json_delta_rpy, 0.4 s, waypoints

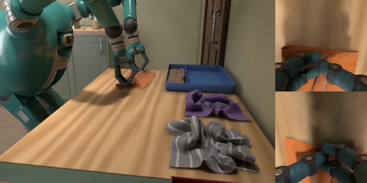R 494 -133 23, 24 0 -97, -97 0 -24, 0, tips 0 -1 141, 12 9 146, -12 -1 142. L 515 109 24, 24 0 -97, 97 1 24, 0, tips 0 3 141, 12 -8 145, -12 -7 145. Base. Camera 702 -1106 318, -16 93 -32, 99 17 -1

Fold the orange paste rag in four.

{"right": {"position": {"x": 3.9, "y": -0.3, "z": -3.7}, "rotation": {"roll": 0.0, "pitch": 13.4, "yaw": -0.1}, "thumb": {"thumb_x": 0.0, "thumb_y": 20.1, "thumb_z": -13.8}, "index": {"index_x": 0.0, "index_y": -23.9, "index_z": -12.4}, "middle": {"middle_x": 0.0, "middle_y": -12.3, "middle_z": -6.9}}, "left": {"position": {"x": 3.4, "y": -0.5, "z": -3.7}, "rotation": {"roll": 0.0, "pitch": 13.6, "yaw": 0.0}, "thumb": {"thumb_x": 0.0, "thumb_y": -19.0, "thumb_z": -12.0}, "index": {"index_x": 0.0, "index_y": 19.0, "index_z": -10.0}, "middle": {"middle_x": 0.0, "middle_y": 19.0, "middle_z": -10.0}}}
